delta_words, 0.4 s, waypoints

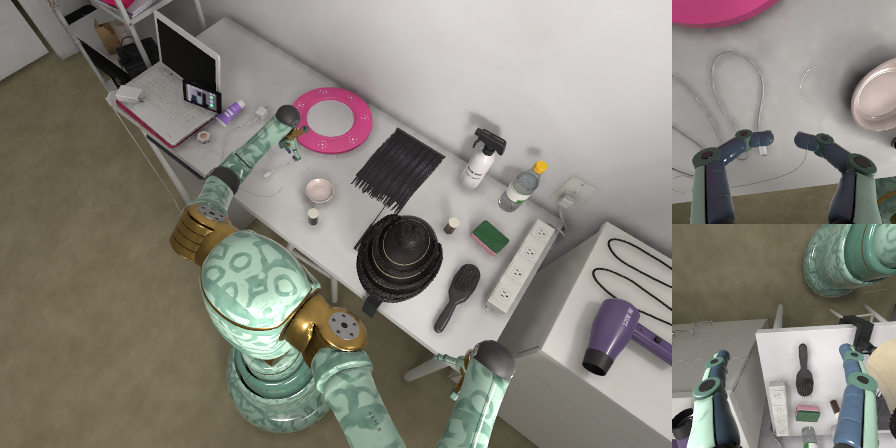R 277 817 81, 0 100 0, -79 0 62, 83, tips 0 -50 96, 0 49 97. L -98 984 727, 0 100 0, 60 0 -80, 14, tips 0 13 84, 0 -12 85. Camera 1058, 4 89 45, 100 -4 0

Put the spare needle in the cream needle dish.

R right 0 L right 23 down 35 near 6 cw 2 open 1t500500500i500500500
